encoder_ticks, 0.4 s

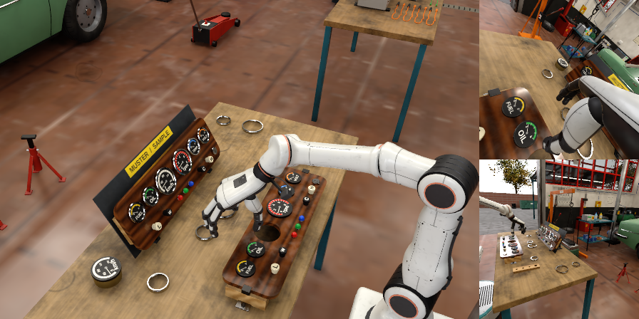R joints 14 -3 114 20 55 -78, 564 -20 112, -2 0 -100, 86 50 -2, 100, tips 22 6 177, 33 127 178, 9 127 178, -14 57 94, -31 55 85. Torso joints 391. Base. Camera 210 843 1114, 29 -72 -62, -92 -40 3
2213,2013,3346,2271,2679,1159,100,22,6,177,33,127,178,9,127,178,-14,57,94,-31,55,85,391,0,0,2048

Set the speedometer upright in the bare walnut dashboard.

2070,2074,3287,2245,2582,1339,101,22,6,177,33,127,178,9,127,178,-14,57,93,-30,56,84,391,0,0,2048
